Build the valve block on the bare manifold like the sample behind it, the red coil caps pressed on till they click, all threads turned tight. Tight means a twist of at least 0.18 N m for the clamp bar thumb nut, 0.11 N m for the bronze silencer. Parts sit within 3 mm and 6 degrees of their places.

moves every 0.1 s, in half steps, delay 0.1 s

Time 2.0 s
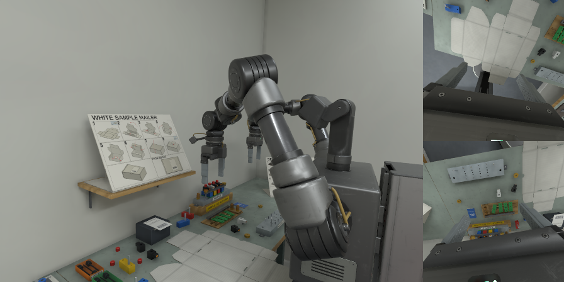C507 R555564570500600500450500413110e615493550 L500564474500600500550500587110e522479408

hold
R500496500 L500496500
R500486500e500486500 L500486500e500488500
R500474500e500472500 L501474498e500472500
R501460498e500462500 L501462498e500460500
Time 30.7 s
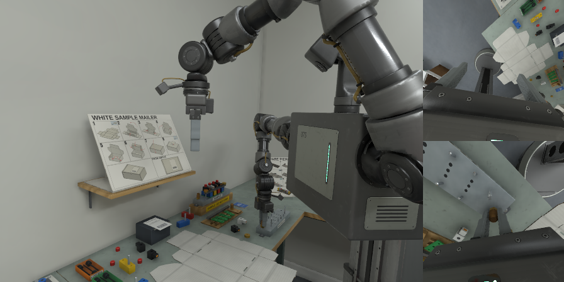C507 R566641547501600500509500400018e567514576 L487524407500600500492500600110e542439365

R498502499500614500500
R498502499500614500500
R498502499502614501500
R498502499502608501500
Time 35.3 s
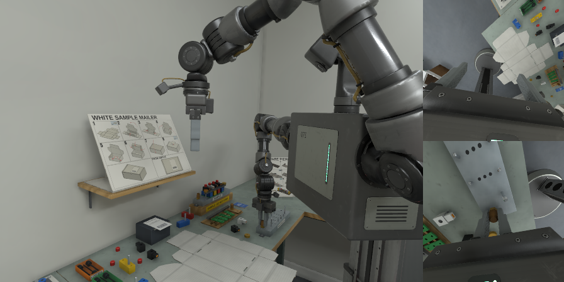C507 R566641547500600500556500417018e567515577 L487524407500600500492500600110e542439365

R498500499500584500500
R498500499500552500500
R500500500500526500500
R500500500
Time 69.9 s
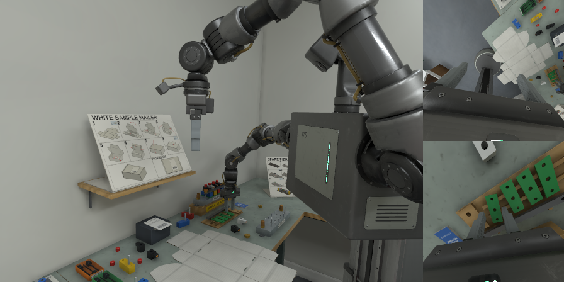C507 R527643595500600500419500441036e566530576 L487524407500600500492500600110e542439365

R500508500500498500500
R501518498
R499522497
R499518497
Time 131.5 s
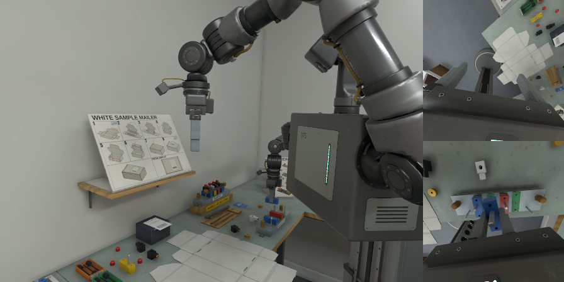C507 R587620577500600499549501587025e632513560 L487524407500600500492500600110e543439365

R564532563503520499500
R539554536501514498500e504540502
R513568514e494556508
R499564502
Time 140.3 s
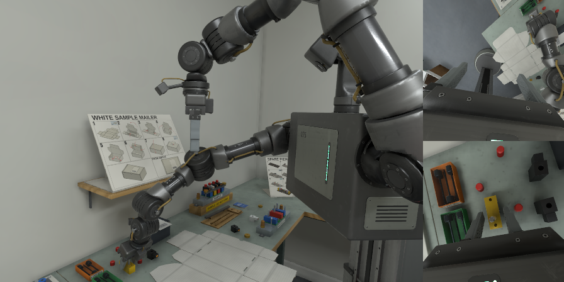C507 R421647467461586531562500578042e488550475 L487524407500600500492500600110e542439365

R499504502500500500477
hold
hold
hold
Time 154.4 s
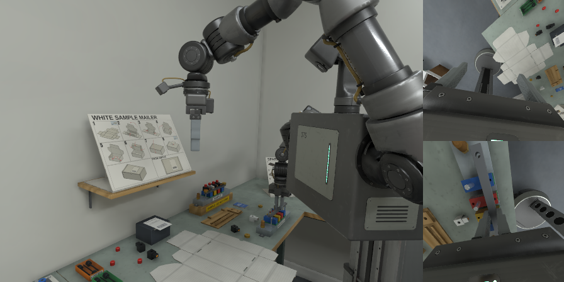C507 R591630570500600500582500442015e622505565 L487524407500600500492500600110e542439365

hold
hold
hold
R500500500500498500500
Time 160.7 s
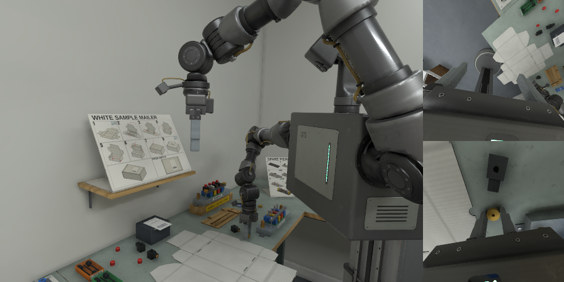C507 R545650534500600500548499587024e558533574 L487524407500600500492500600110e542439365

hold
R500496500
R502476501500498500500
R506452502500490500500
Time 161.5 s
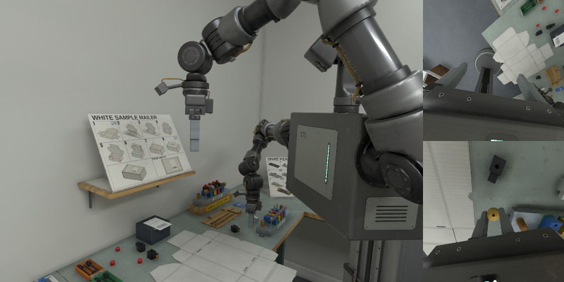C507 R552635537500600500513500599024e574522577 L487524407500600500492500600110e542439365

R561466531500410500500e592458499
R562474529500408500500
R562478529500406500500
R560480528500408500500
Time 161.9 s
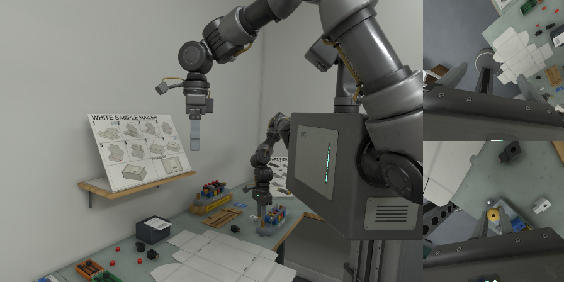C507 R565629543500600500450500587024e592513576 L487524407500600500492500600110e542439365

R558484527500412500500e573464482
R552492525500420500500e567476481
R540504517500442500500
R524512510500464500500
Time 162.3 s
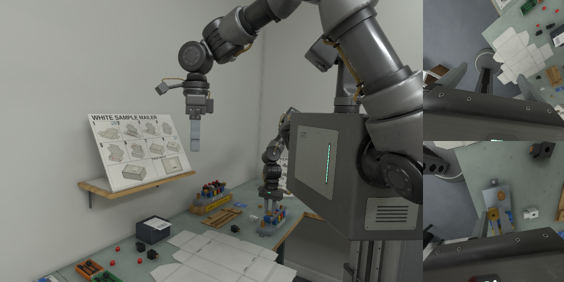C507 R575627548500600500412500548024e605507572 L487524407500600500492500600110e542439365

R508512506500482500500
hold
hold
R501498498
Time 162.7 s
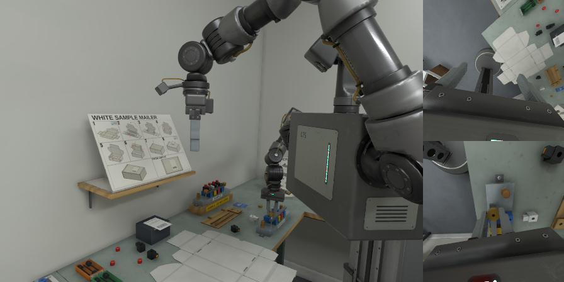C507 R576629549500600500409500541024e606508572 L487524407500600500492500600110e542439365

hold
hold
hold
R499502502
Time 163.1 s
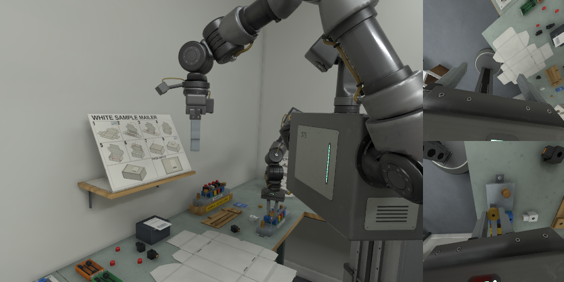C507 R577629549500600500409500541024e606508572 L487524407500600500492500600110e542439365

R501504503499500497500
R502506501
R502508501
R500510500
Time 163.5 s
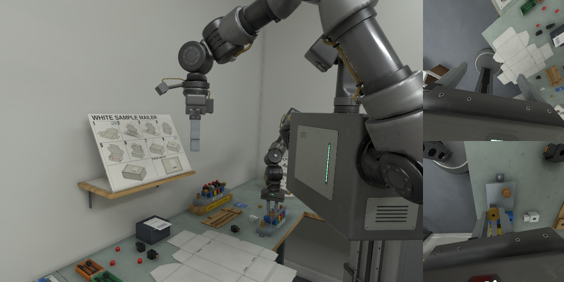C507 R577630549501600500409501541024e604509573 L487524407500600500492500600110e542439365

R501510498
R501510498
R500510500
R500508500
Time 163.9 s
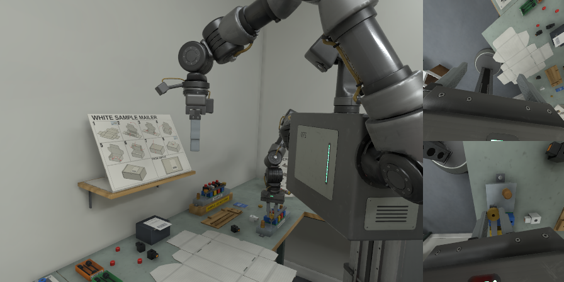C507 R577632549501600500409501541024e603510573 L487524407500600500492500600110e542439365

R500500500
hold
hold
hold
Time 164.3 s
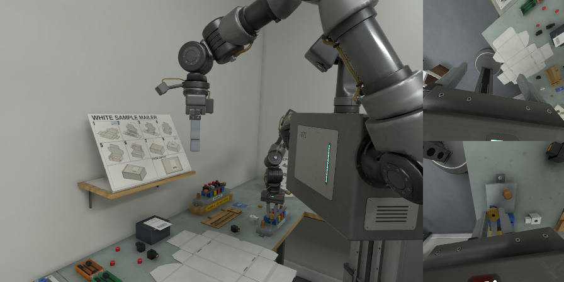C507 R577632549501600500409501541024e603510573 L487524407500600500492500600110e542439365

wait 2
R500500500500548500504
R500500500502596501500
R500500500502616501500e503502499
R500500500502618501500
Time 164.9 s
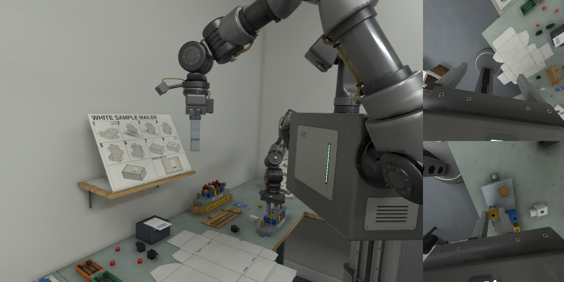C507 R577632549501600500435501576024e603510573 L487524407500600500492500600110e542439365

R500500500503618499500e504504500
R500500500503620499500
R501500498503620499500
R501500498503620499500e502500501
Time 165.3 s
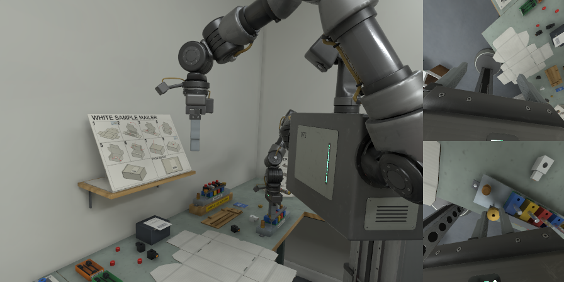C507 R577632549501600500515500599024e603510573 L487524407500600500492500600110e542439365

R501500498503618499500
R501500498503620499500e504504500
R501500498503620499500
R500500500503620499500
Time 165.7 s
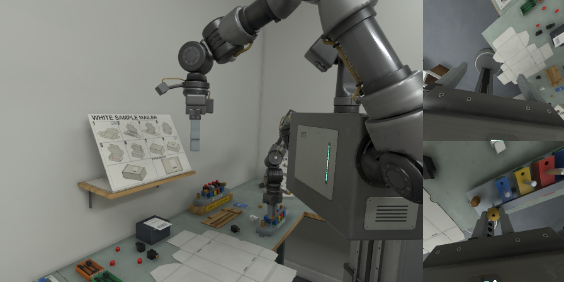C507 R577632549501600500585500553024e604511573 L487524407500600500492500600110e542439365

R500500500501620498500e502500501
R500500500501620498500
R500500500503618499500
R500500500503618499500e497502501
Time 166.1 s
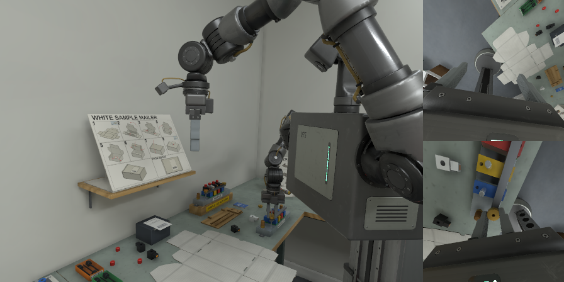C507 R577632549501600500595499470024e604511573 L487524407500600500492500600110e542439365

R500500500501618498500
R498500499500620500500
R500500500502620501500e503504499
R500500500502620501500
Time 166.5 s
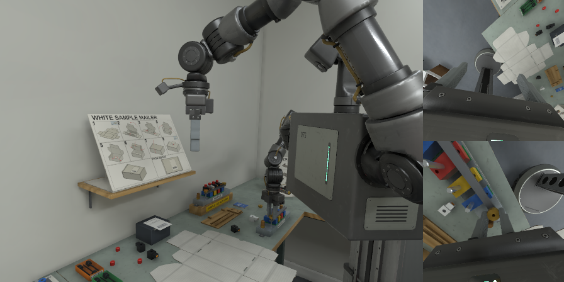C507 R577632549501600500540500408024e604511573 L487524407500600500492500600110e542439365

R500500500502620501500e503504499
R500500500503620499500
R500500500503620499500e504504500
R500500500503620499500
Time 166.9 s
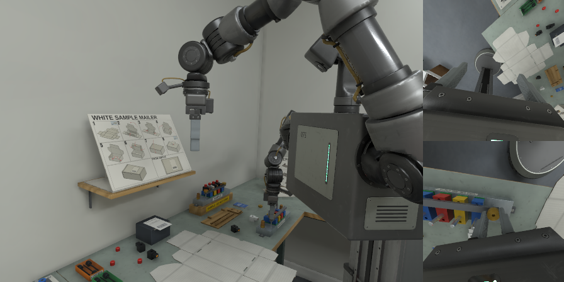C507 R577632549501600500456500410024e605511573 L487524407500600500492500600110e542439365

R500500500502620501500
R500500500502610501500e503502499
R500500500503572499500
hold
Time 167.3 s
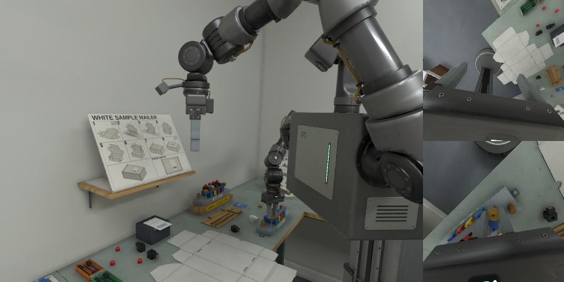C507 R577632549501600500405501469024e606512573 L487524407500600500492500600110e542439365

R500500500500504500500
hold
hold
R500500500500500500512
hold
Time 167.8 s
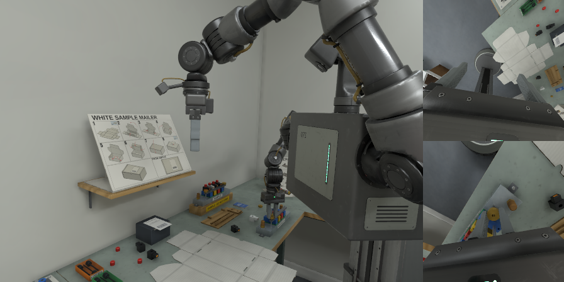C507 R577632549501600500403501474024e606512573 L487524407500600500492500600110e542439365

hold
hold
R500500500
hold
R500500500500476500500
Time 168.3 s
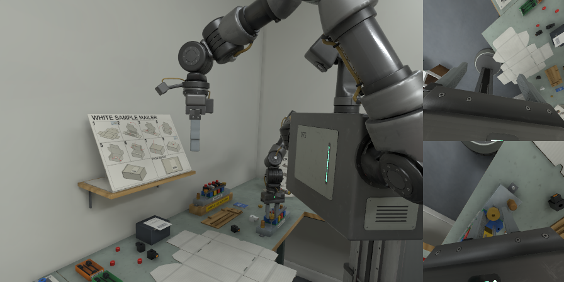C507 R577632549501600500403501474036e606512573 L487524407500600500492500600110e542439365

R500500500500432500500
R500500500500398500500e500500500
R501500498498388499500
R501498498498388499500e500500500
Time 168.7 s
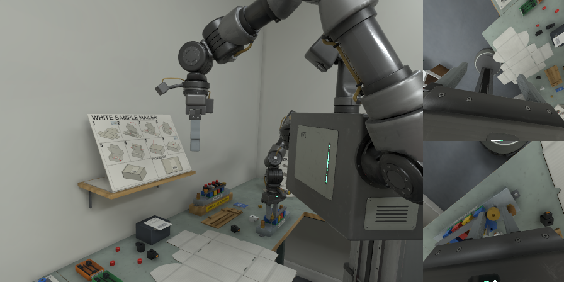C507 R577633549501600500429501430036e605512573 L487524407500600500492500600110e542439365

R501498498500386500500
R500500500500386500500
R500500500500386500500e500500500
R500500500498386499500
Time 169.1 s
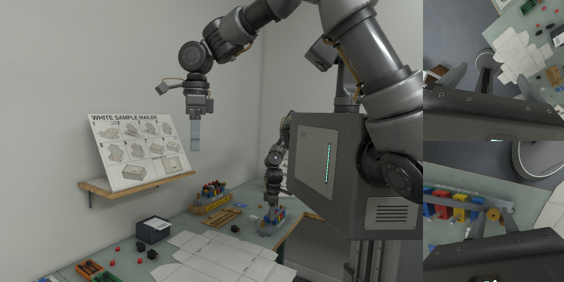C507 R577632549501600500503500400036e604511573 L487524407500600500492500600110e542439365

R501500498498386499500
R501500498500384500500e500502500
R500500500499386502500
R500500500499386502500
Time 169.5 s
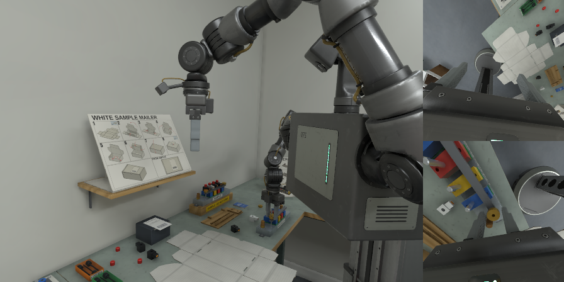C507 R577632549501600500576499435036e604511573 L487524407500600500492500600110e542439365

R500500500500386500500e497498501
R500500500500386500500
R500498500498386499500e500498500
R500498500498386499500
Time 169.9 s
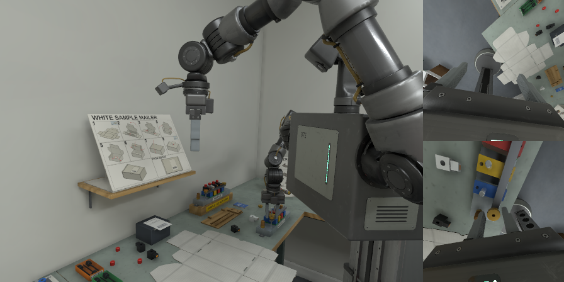C507 R577632549501600500599499512036e604511573 L487524407500600500492500600110e542439365

R500500500500386500500e497500501
R501500498500386500500
R500500500499386502500e503500499
R500500500499386502500
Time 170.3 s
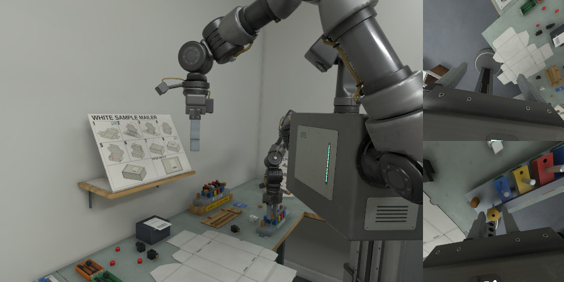C507 R577632549501600500558499581036e603511573 L487524407500600500492500600110e542439365

R500500500500388500500e500502500
R501500498500386500500
R500500500498386499500
R500498500498386499500e500498500
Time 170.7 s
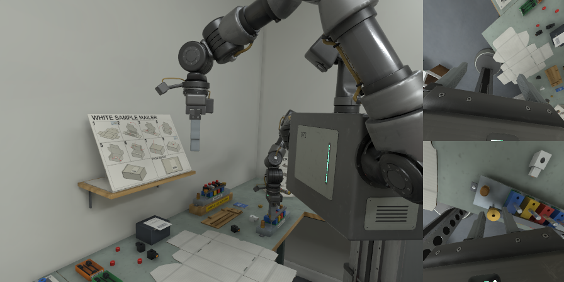C507 R577633549501600500481500598036e602510573 L487524407500600500492500600110e542439365

R500498500500384500500
R501500498500386500500
R501500498498386499500e500502500
R500500500498410499482
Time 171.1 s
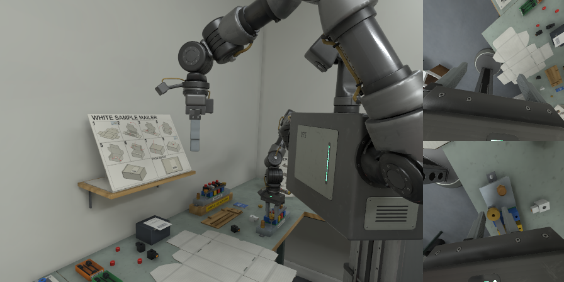C507 R577632549501600500414501552036e602510573 L487524407500600500492500600110e542439365

R500500500500456500500
R500500500500488500500
hold
hold
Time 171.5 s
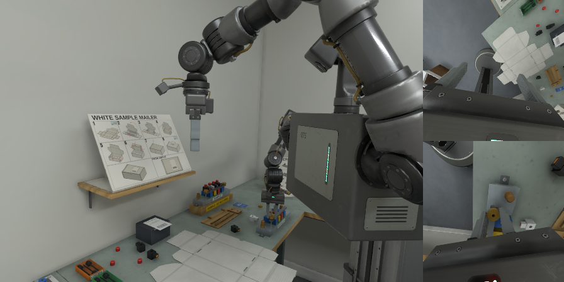C507 R577632549501600500403501524026e602510573 L487524407500600500492500600110e542439365

R500500500500500500492
R500500500500524500500
R500500500500568500500
R500500500502602501500e504500500
R500500500502614501500
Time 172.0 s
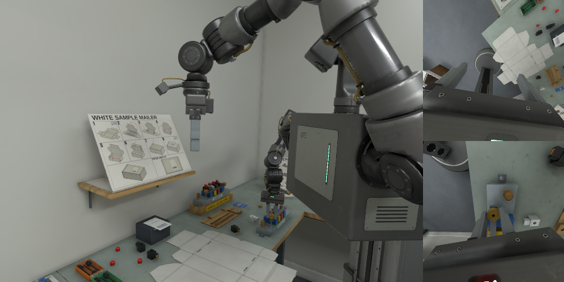C507 R577632549501600500415501552026e602510573 L487524407500600500492500600110e542439365

R500500500502614501500
R500500500502614501500e503502499
R500500500502614501500
R500500500502614501500e507502499
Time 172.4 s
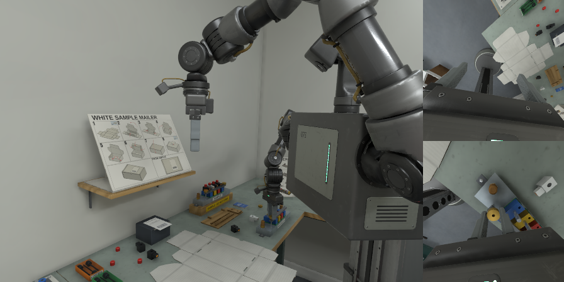C507 R577633549501600500482500598026e603510573 L487524407500600500492500600110e542439365

R500500500502614501500
R500500500503614499500e504504500
R500500500501614498500
R500500500502614501500
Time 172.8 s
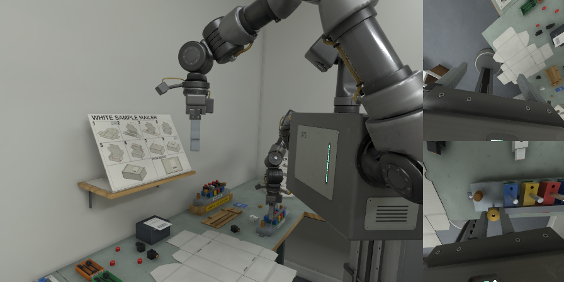C507 R577633549501600500559500580026e604511573 L487524407500600500492500600110e542439365

R500500500503616499500e500504500
R500500500501614498500
R500500500500614500500
R500500500500614500500e500500500
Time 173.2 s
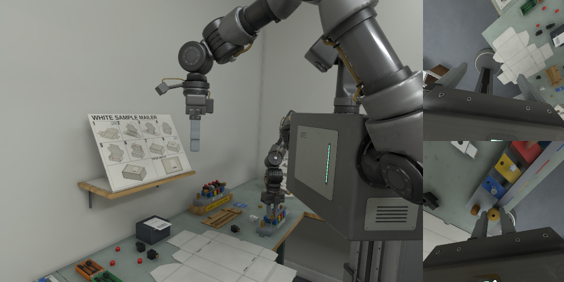C507 R577633549501600500599499511026e604511573 L487524407500600500492500600110e542439365

R500500500501614498500
R500500500503614499500e504504500
R500500500503614499500
R500500500500614500500
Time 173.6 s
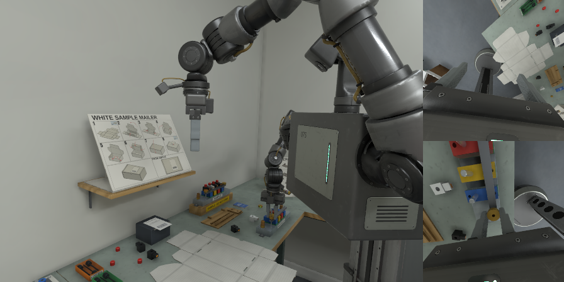C507 R577633549501600500575500434026e604512573 L487524407500600500492500600110e542439365

R500500500500614500500e503502499
R500500500500616500500
R500500500500614500500
R500500500502614501500e503504499
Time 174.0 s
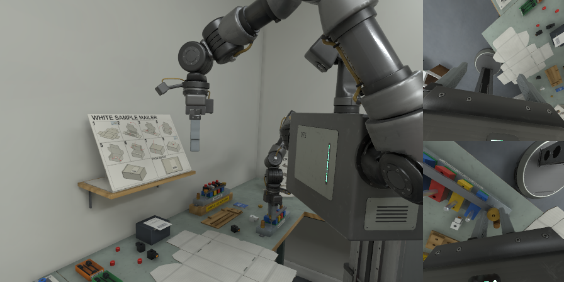C507 R577633549501600500502500400026e605511573 L487524407500600500492500600110e542439365

R500500500503614499500
R500500500500614500500e505506498
R500500500500614500500
R500500500502614501500
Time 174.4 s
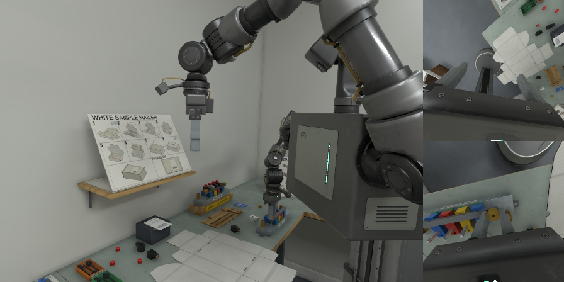C507 R577633549501600500428500431026e605512573 L487524407500600500492500600110e542439365

R500500500502590501500e503504499
R500500500500548500500
hold
hold
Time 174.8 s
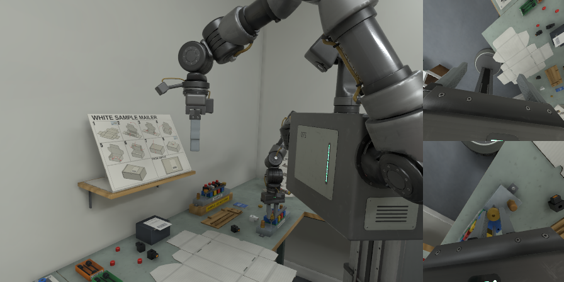C507 R577633549500600500403500476026e606512573 L487524407500600500492500600110e542439365

hold
R500500500500454500510
R500500500500408500500e497500501
R500500500500386500500
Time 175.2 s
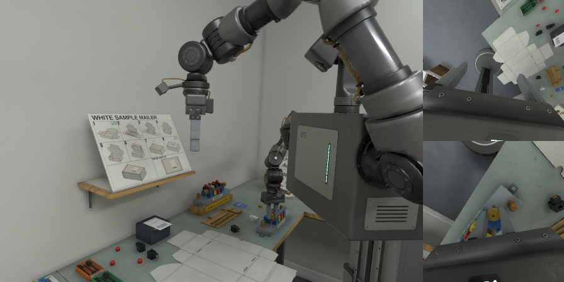C507 R577633549501600500410500455026e606512573 L487524407500600500492500600110e542439365

R500500500500386500500e497500501
R500500500500386500500
R500500500500386500500e500500500
R500500500500386500500
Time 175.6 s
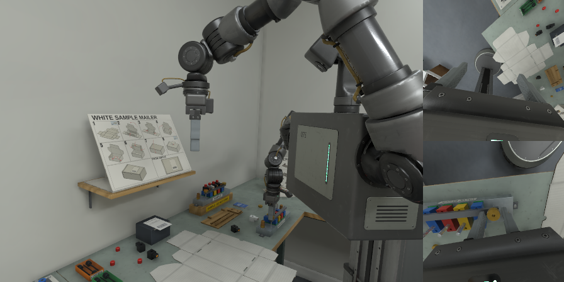C507 R577633549500600500472500404036e605512573 L487524407500600500492500600110e542439365

R501500498498384499500
R501500498498384499500e497500501
R500500500500386500500
R500498500500388500500
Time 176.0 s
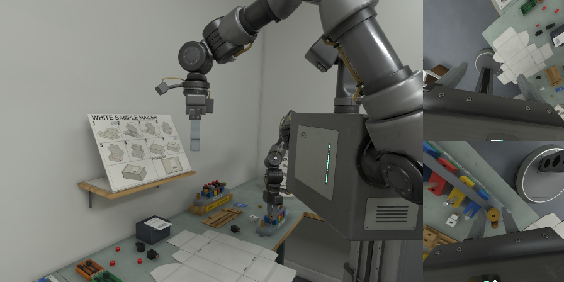C507 R577633549501600500552499415036e604512573 L487524407500600500492500600110e542439365

R501498498500386500500e497496501
R500500500500386500500
R500500500500384500500e500502500
R500500500498384499500
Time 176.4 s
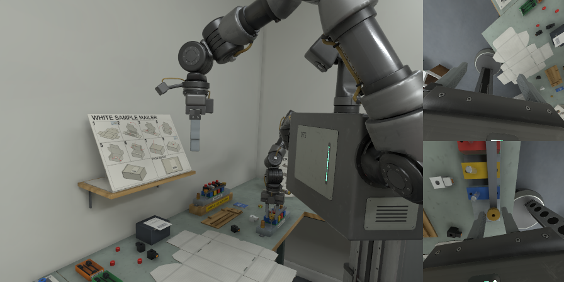C507 R577633549501600500598499480036e603511573 L487524407500600500492500600110e542439365

R500500500498386499500e504498500
R500500500499386502500
R501500498499386502500
R503500499500384500500e497498501
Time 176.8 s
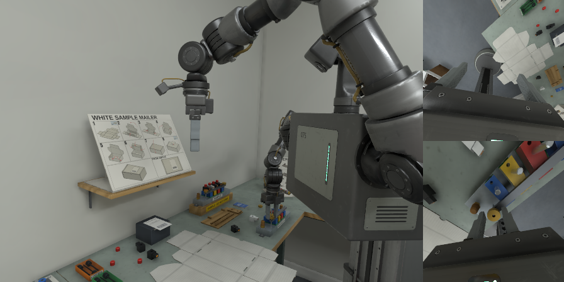C507 R577633549501600500581500559036e603511573 L487524407500600500492500600110e542439365

R500500500500386500500
R500498500500386500500e500498500
R500500500498386499500
R500500500498384499500e500500500
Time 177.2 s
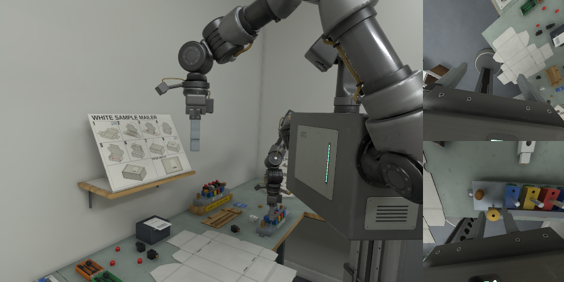C507 R577633549501600500512500599036e602511573 L487524407500600500492500600110e542439365

R500500500500384500500
R500498500499386502500
R500498500498386499500e500500500
R500500500498386499500
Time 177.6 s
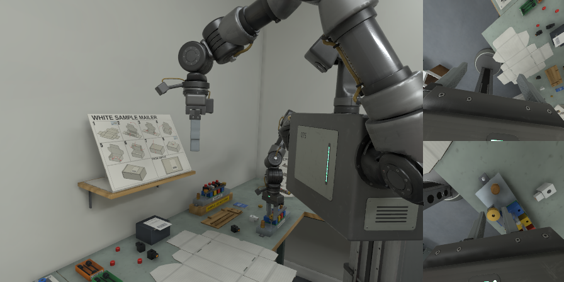C507 R577633549501600500434501575036e602510573 L487524407500600500492500600110e542439365

R500500500500394500482
R501500498500432500500
R499500497500474500500
hold
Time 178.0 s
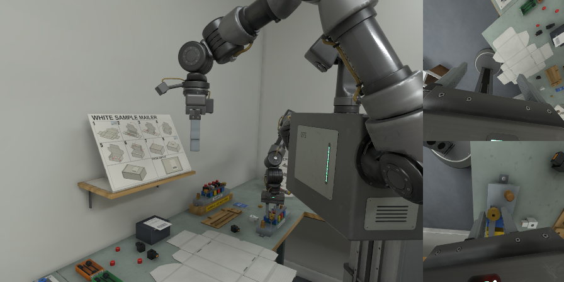C507 R577633549501600500403501524026e601510574 L487524407500600500492500600110e542439365

R501500498500508500500
R501500498500546500500e507502499
R500500500500588500500
R500500500500610500500
